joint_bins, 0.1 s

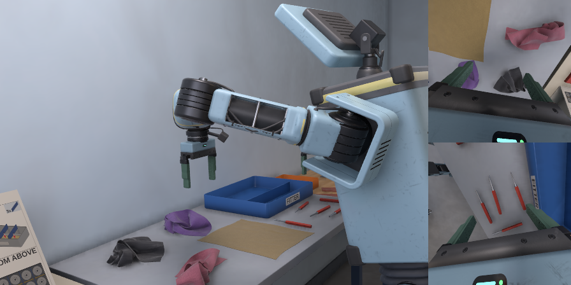R joints 103 77 -95 122 -92 83 -38, 367 -361 153, 2 5 -100, 99 -11 1, 110. L joints 125 37 -112 96 -73 80 -125, 492 197 231, 0 0 -100, 0 100 0, 110. Torso joints 495. Base. Camera -379 1241 534, 61 -78 -14, -79 -61 -5

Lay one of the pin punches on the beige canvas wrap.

129 128 125 128 127 129 127 255 127 128 128 127 128 128 128 255 129 128 128 128
